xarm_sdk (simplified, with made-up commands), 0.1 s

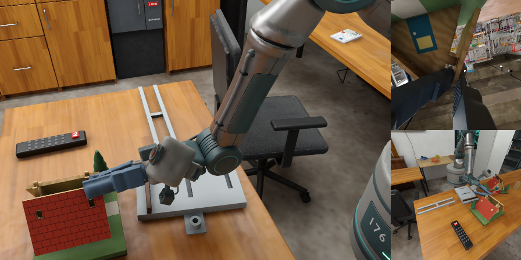R 733 -173 124, 100 3 -6, 0 86 51, 5. Base. Camera 689 296 608, -24 -74 -63, -95 31 0
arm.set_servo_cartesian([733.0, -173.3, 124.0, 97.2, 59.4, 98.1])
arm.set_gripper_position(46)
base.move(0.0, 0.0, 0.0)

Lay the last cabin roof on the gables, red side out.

arm.set_servo_cartesian([733.0, -177.7, 121.9, 97.6, 59.2, 98.0])
arm.set_gripper_position(0)
base.move(0.0, 0.1, 0.0)
